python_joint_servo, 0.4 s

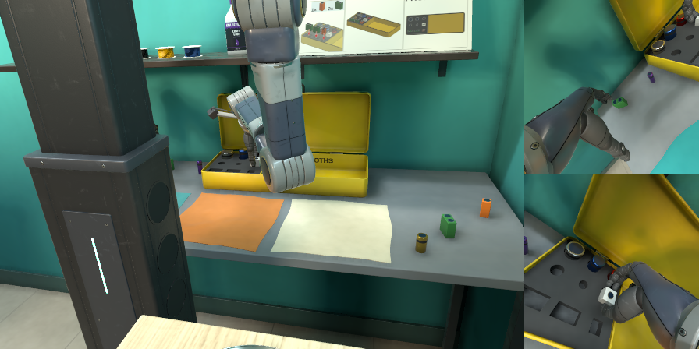R joints -3 11 -30 90 -17 -66 37, 489 -38 69, 5 2 -100, 100 -1 5, 35, tips 15 22 124, 24 72 126, 6 72 125, -10 40 66, -22 39 59. L joints 3 10 30 102 22 -85 -46, 448 314 117, 0 0 -100, -96 27 0, 96, tips 15 12 123, 23 -106 124, 6 -106 125, -11 -40 78, -21 -38 78. Torso joints 600. Base. Camera -551 -370 480, 88 27 -39, 26 -96 -6
right.servo_j([-0.047, 0.189, -0.525, 1.571, -0.290, -1.151, 0.649])
right.gripper.move(0.035)
right.move_thumb(0.015, 0.022, 0.124)
right.move_index(0.024, 0.072, 0.126)
right.move_middle(0.006, 0.072, 0.125)
right.move_ring(-0.010, 0.040, 0.066)
right.move_little(-0.022, 0.039, 0.059)
left.servo_j([0.049, 0.176, 0.530, 1.775, 0.390, -1.488, -0.808])
left.gripper.move(0.096)
left.move_thumb(0.015, 0.012, 0.123)
left.move_index(0.023, -0.106, 0.124)
left.move_middle(0.006, -0.106, 0.125)
left.move_ring(-0.011, -0.040, 0.078)
left.move_little(-0.021, -0.038, 0.078)
torso.move(0.600)
base.move(0.000, 0.000, 0.000)

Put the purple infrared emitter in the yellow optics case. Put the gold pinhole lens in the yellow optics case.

right.servo_j([-0.047, 0.190, -0.524, 1.577, -0.289, -1.158, 0.647])
right.move_little(-0.022, 0.040, 0.059)
left.servo_j([0.047, 0.175, 0.529, 1.774, 0.390, -1.486, -0.806])
left.move_middle(0.006, -0.105, 0.125)
left.move_ring(-0.011, -0.040, 0.067)
left.move_little(-0.021, -0.038, 0.062)
